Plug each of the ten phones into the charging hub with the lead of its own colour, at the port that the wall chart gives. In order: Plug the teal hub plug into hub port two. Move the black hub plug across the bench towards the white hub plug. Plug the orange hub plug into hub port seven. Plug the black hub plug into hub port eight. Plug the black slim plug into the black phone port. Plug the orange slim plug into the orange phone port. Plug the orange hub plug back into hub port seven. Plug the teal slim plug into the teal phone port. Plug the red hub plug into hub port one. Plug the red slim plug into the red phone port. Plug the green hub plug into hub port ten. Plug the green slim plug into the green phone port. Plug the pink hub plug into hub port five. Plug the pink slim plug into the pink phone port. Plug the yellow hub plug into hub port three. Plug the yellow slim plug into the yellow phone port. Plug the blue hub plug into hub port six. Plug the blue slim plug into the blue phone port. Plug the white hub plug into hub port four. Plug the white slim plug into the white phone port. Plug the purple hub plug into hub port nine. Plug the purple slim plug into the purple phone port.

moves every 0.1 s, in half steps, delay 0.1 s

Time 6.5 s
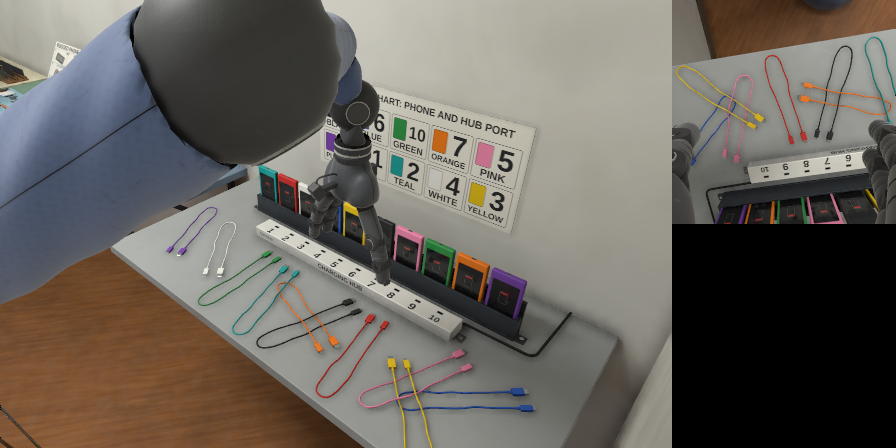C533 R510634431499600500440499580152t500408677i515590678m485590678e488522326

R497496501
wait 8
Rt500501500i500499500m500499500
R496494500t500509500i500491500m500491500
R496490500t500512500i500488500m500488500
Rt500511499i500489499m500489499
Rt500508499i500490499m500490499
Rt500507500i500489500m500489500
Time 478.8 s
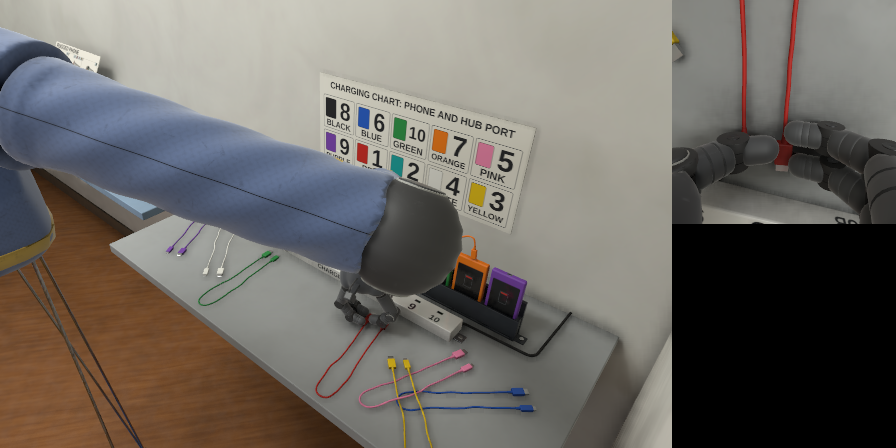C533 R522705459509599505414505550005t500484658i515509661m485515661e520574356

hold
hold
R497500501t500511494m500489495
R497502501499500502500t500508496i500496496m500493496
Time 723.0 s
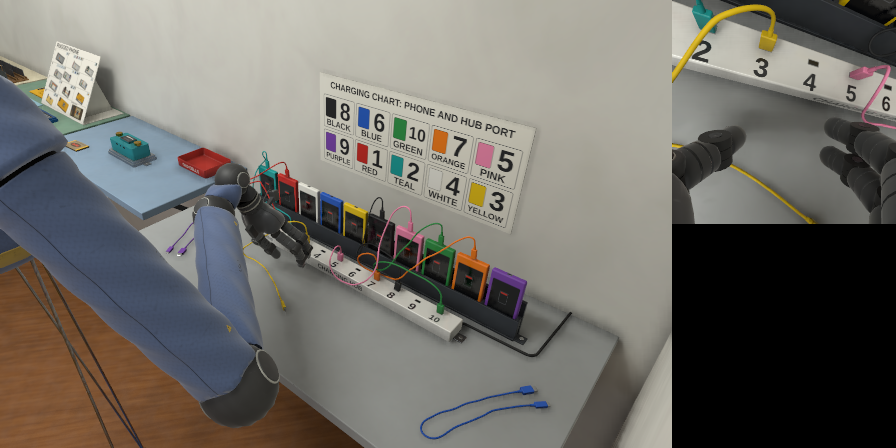C533 R474692504541590516580473447072t500452677i515547678m485547678e467654373

R500524500500500500500
R495522497
R489520494
R483512489
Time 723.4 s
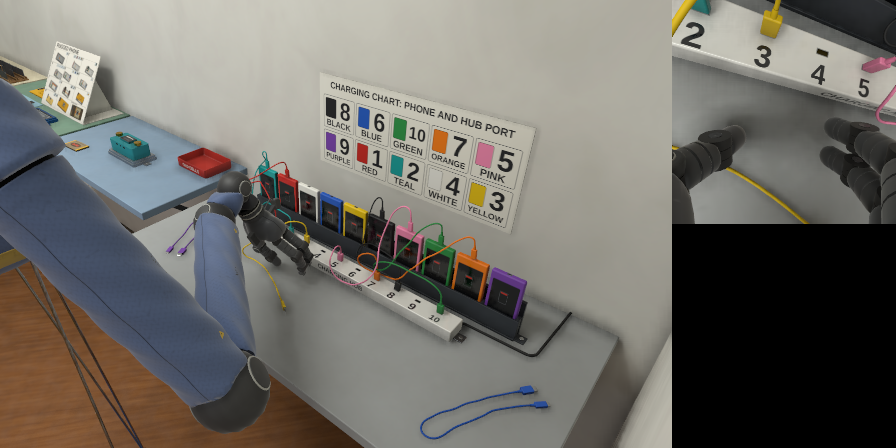C533 R474697503541590515580473447072t500452677i515547678m485547678e464656372

R478506481
R474506472t500498500
R470504467
R467504464t500496501
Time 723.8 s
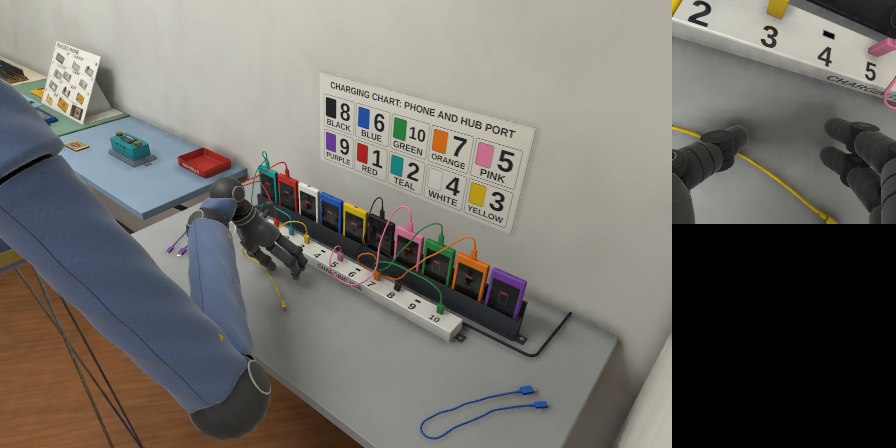C533 R470698499541590516580473446069t500455676i515547678m485547678e465655369

R464504462t500495501
R461504458t500494501
R459504459
R457504458t500493501
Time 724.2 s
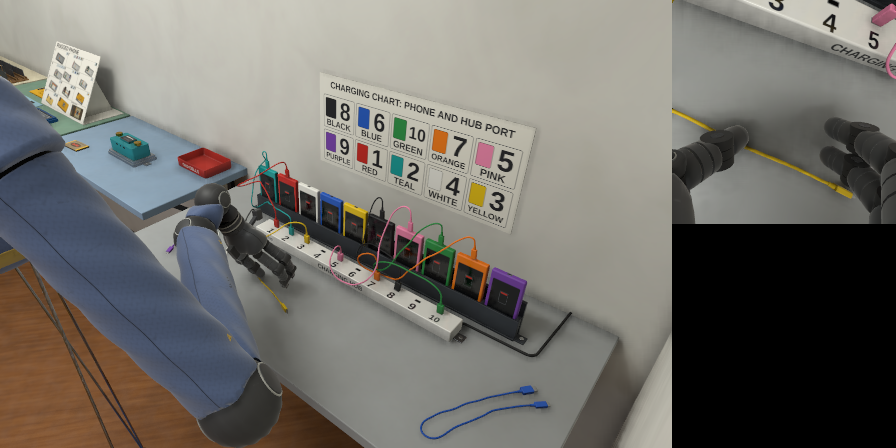C533 R463698492541590516580473446070t500454676i515547678m485547678e470650363

R457504458
R457504458
R454504459t500493501
R454504459t500493500
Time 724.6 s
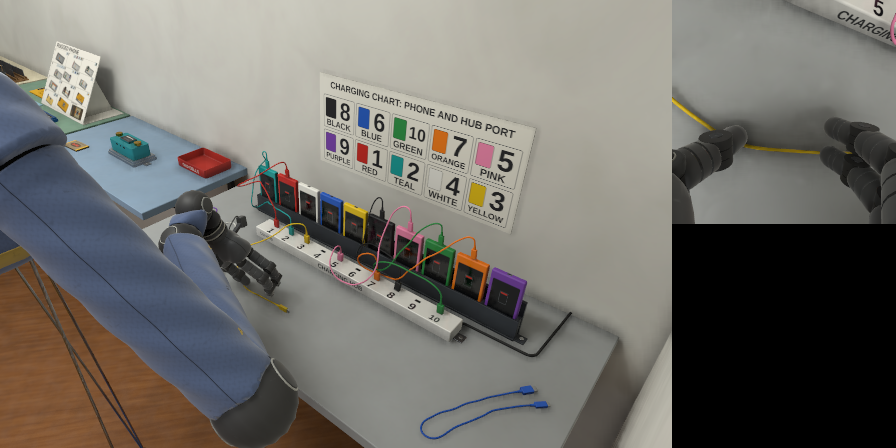C533 R455698484541590517580474446071t500453677i515547678m485547678e476644359

R454504459e529472493
R454506459
R454504463
R454504463
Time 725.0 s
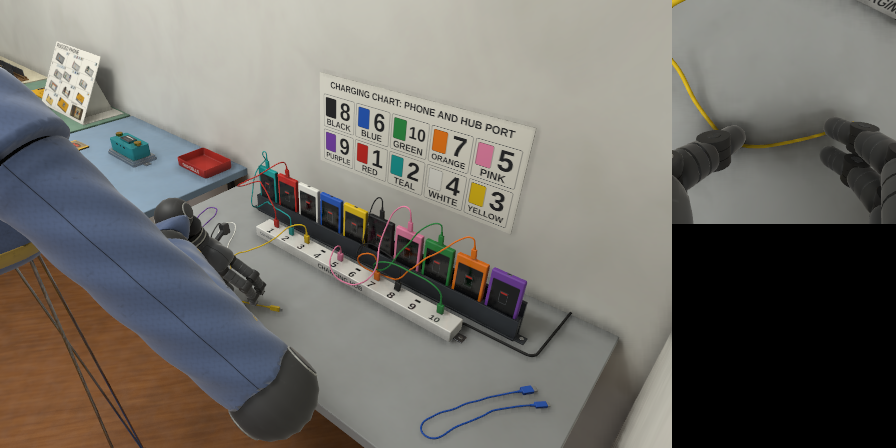C533 R446698476541590517580474446072t500452676i515547678m485547678e483638358

R456504464
R460504469t500495501
R463504473
R469504478
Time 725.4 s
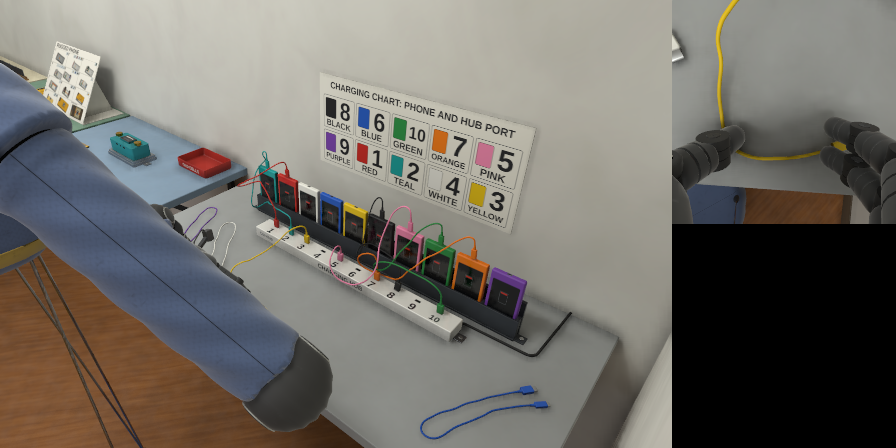C533 R438698470541590517580474446073t500452676i515547678m485547678e488633358

R477500483t500495501
R487486491
R497470496t500496501
R506452501
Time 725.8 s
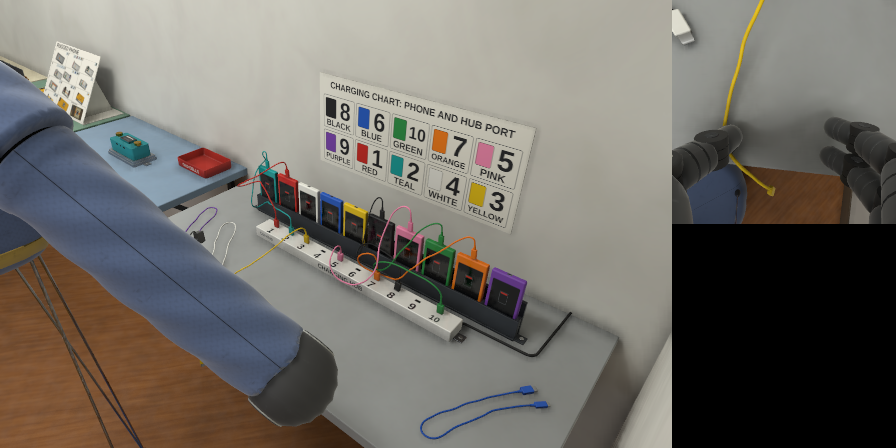C533 R435696467541590516580473447076t500448677i515547678m485547678e489631359

R510442503t500502500e508490498
R505458503t500504500
R502482501t500504499
Rt500503499
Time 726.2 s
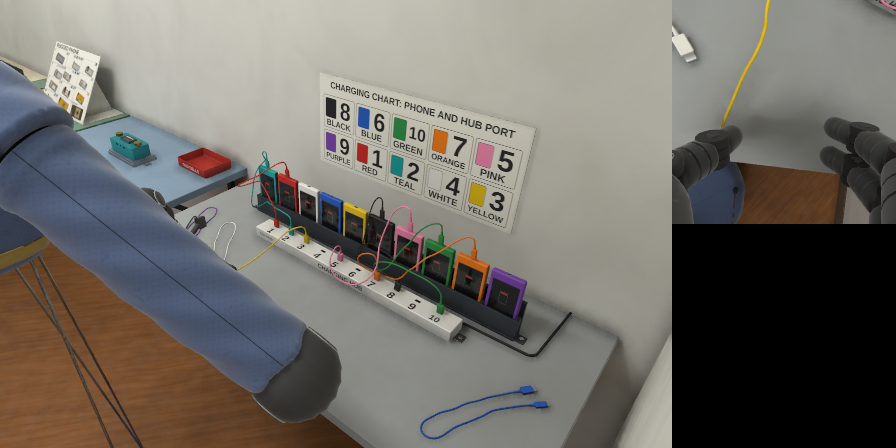C533 R437687467540590515580473447075t500450677i515547678m485547678e490630359

hold
hold
hold
hold
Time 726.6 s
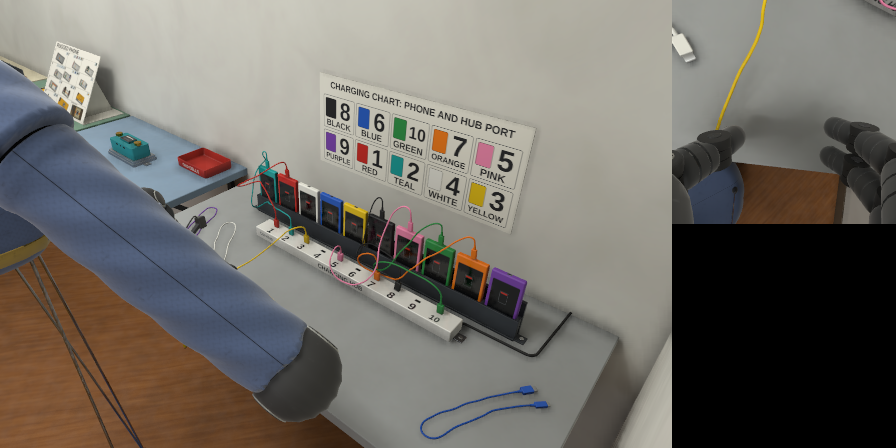C533 R437687467541590515580473447072t500452676i515547678m485547678e491630359

hold
hold
hold
hold
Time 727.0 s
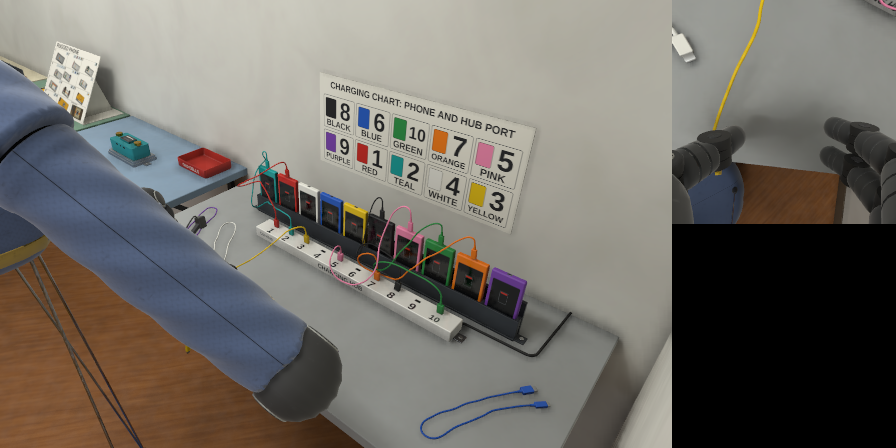C533 R437687467541590515580473447072t500452676i515547678m485547678e491630360

hold
hold
hold
hold
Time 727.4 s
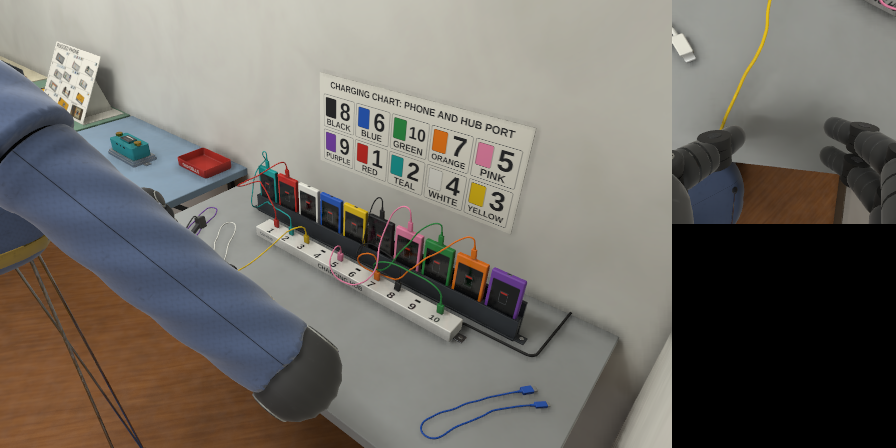C533 R437687467541590515580473447072t500452676i515547678m485547678e491630360

hold
hold
hold
hold
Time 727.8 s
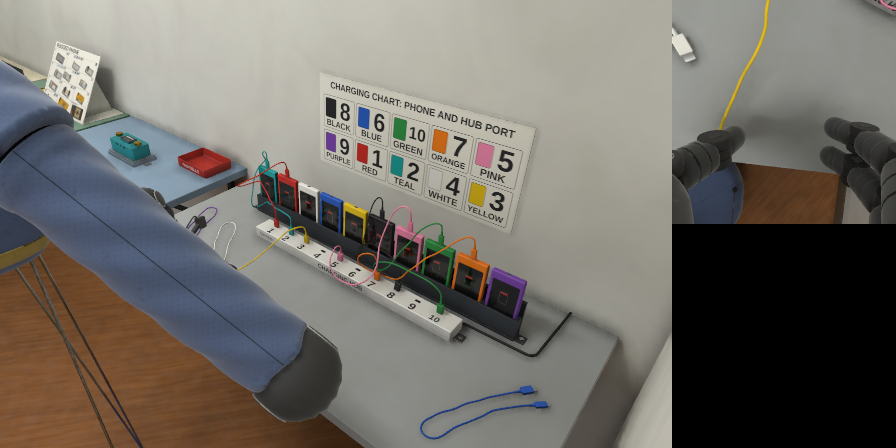C533 R437687467541590515580473447072t500452676i515547678m485547678e491630359

hold
hold
hold
hold
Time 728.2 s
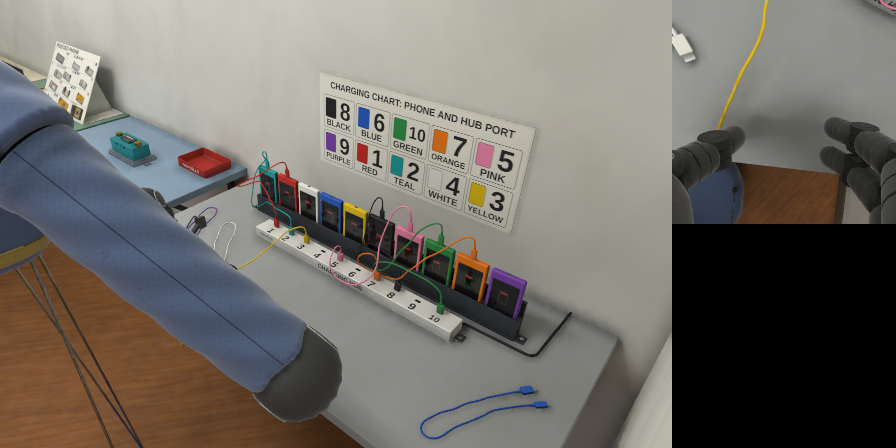C533 R437687467541590515580473447072t500452676i515547678m485547678e491630359

hold
hold
hold
hold
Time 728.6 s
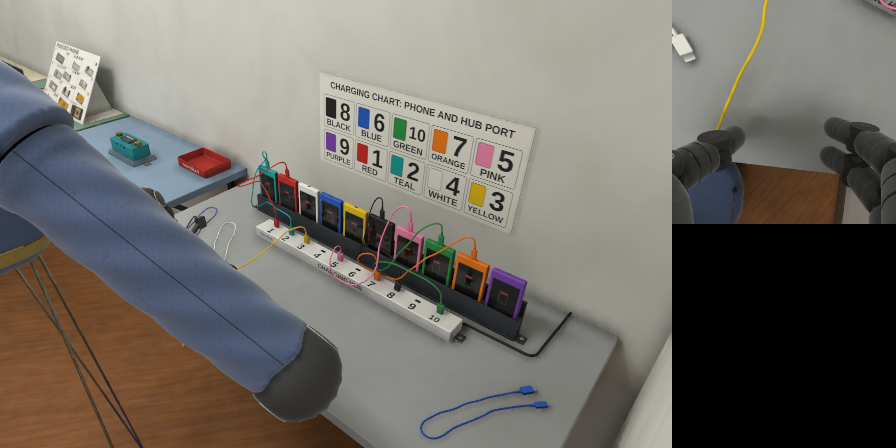C533 R437687467541590515580473447072t500452676i515547678m485547678e491630359

hold
hold
R496496503
R498492508504498497500
